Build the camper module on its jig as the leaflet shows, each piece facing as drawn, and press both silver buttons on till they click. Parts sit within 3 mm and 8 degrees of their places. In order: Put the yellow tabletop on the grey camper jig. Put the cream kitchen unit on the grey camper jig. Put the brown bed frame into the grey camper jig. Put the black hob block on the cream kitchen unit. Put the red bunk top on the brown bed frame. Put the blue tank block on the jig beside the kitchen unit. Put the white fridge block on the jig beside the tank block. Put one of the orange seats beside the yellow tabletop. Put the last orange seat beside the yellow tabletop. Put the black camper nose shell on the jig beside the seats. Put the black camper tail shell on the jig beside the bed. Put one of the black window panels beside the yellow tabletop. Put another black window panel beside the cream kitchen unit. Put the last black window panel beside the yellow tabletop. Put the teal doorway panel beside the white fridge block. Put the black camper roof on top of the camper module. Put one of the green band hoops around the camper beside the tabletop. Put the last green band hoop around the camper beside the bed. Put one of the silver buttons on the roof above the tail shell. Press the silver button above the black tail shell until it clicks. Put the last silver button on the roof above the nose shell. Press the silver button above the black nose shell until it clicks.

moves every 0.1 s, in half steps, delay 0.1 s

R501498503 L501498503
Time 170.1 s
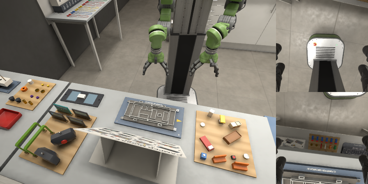C548 R519658435500600500599500488126t518426647i518574647m482574647r482426647e538623504 L591658427500600500401500512126t518574647i518426647m482426647r482574647e632614490

R501494503 L501494503
R501480503e500482500 L501480503e500482500
R501464503e500466500 L501464503e500466500
R501458503e500460500 L501458503e500460500
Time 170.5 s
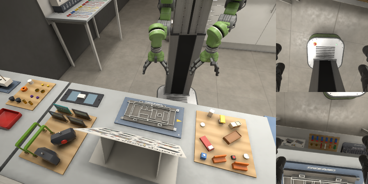C548 R519654435500600500599500488126t518426647i518574647m482574647r482426647e537619504 L591654427500600500401500512126t518574647i518426647m482426647r482574647e632611490

R501464503e500464500 L501466503e500464500
R499478502e500478500 L502480501e500478500
hold
hold
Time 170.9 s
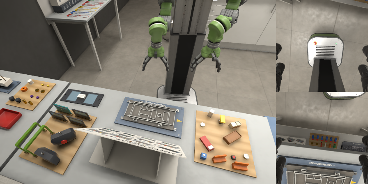C548 R519649435500600500599500488126t518426647i518574647m482574647r482426647e537614504 L591649427500600500401500512126t518574647i518426647m482426647r482574647e632606490

R502498501
hold
hold
B503499501
B510497503
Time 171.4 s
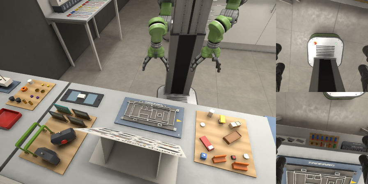C548 R519649435500600500599500488126t518426647i518574647m482574647r482426647e537614504 L591649427500600500401500512126t518574647i518426647m482426647r482574647e632606489

B520493505
B530490507
B539487510
B546485512
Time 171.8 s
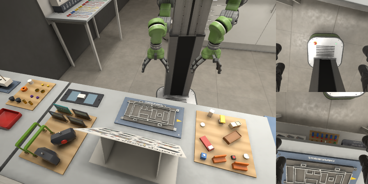C548 R516649422500600500600500490126t518426647i518574647m482574647r482426647e532614491 L589649416500600500400500510126t518574647i518426647m482426647r482574647e627606479

L496502494 B550483513
B553482513
B555481514
B555482514
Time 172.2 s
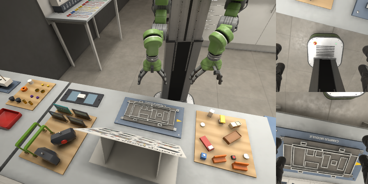C548 R510649400500600500600500494126t518426647i518574647m482574647r482426647e524614467 L583649396500600500400500506126t518574647i518426647m482426647r482574647e618606459

B552483513
B547484512
B541486511
B534489509
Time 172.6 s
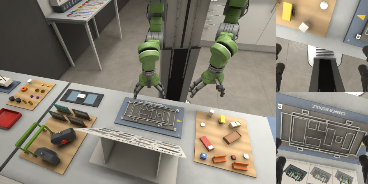C548 R504650373500600501600500498126t518426647i518574647m482574647r482426647e517614445 L577650373500600501400500502126t518574647i518426647m482426647r482574647e612606440

L503496508 B525492506
B514495503
hold
hold
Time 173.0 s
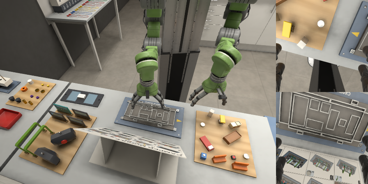C548 R503649365500600501600500499126t518426647i518574647m482574647r482426647e514614437 L576649366500600501400500501126t518574647i518426647m482426647r482574647e610605434

hold
hold
hold
hold
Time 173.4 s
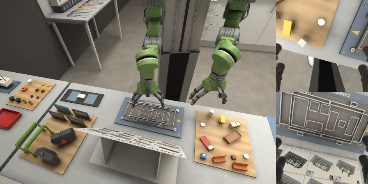C548 R504649367500600500600500499126t518426647i518574647m482574647r482426647e514614437 L576649367500600500400500501126t518574647i518426647m482426647r482574647e609605433

hold
hold
hold
R499498493 L509504504500502500500t500499500i500501500m500501500r500499500
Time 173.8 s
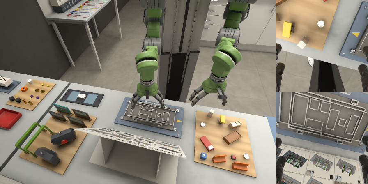C548 R503649366500600500600500499126t518426647i518574647m482574647r482426647e514614437 L576649366500600500400500501126t518574647i518426647m482426647r482574647e609605433

R496498474e496492472 L518512499500504500500t500493500i500507500m500507500r500493500
R489496450e492482453 L531526494500508500500t500488500i500512500m500512500r500488500e506518507
R478496430e489478434 L545538491500514500500t500489500i500511500m500511500r500489500
R456496423e483474428 L559548488500518500500t500491500i500511500m500511500r500489500
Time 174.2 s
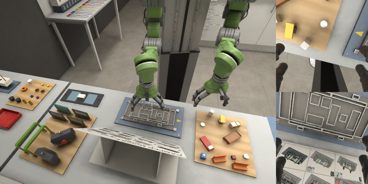C548 R501649358500600501600500499126t518426647i518574647m482574647r482426647e513611427 L581653366500600500400500505112t518564647i518436647m482436647r482564647e611608435

R434492431e475472431 L568554488498518499500t500494500i500511500m500511500r500489500
R414490466e472480458 L570558488498520499500t500496500i500511500m500511500r500489500
R402490502e469486485 L567560491498520499500t500495500i500511500m500511500r500489500
R396490526 L557554494498516499500t500493500i500511500m500511500r500489500
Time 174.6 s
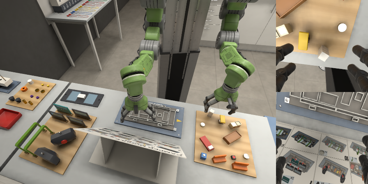C548 R483648347501600501600499499126t518426647i518574647m482574647r482426647e507606417 L597667362500600501402500522089t518555647i518450647m482450647r482550647e613613437

R396490534 L545546495498512499500t500492500i500511500m500511500r500489500
R399492540 L528536496498508499500t500491500i500511500m500511500r500489500
R401494539 L512524498t500491500i500512500m500512500r500488500
R401494539 L502512501t500491500i500512500m500512500r500488500
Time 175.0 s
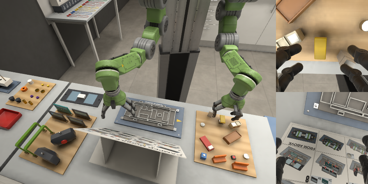C548 R464646354501600500600499499126t518426647i518574647m482574647r482426647e500604418 L604675361500600500404500528068t518546647i518462647m482462647r482538647e613615437

R402492541 Lt500492500i500512500m500512500r500488500
R403492546 Lt500489500i500506500m500506500r500494500
R404492548 Lt500488500i500506500m500506500r500494500
R405492549 Lt500488500
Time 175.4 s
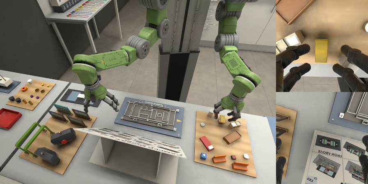C548 R442645363501600500600499499126t518426647i518574647m482574647r482426647e491601418 L603676361500600500404500528043t518533647i518474647m482474647r482526647e613616438

R405490549 Lt500494498i500512497m500513497r500488497
R405490549 Lt500498500i500501500m500501500r500499500
R409492551 Lt500498500i500498500m500498500r500502500
R417492547
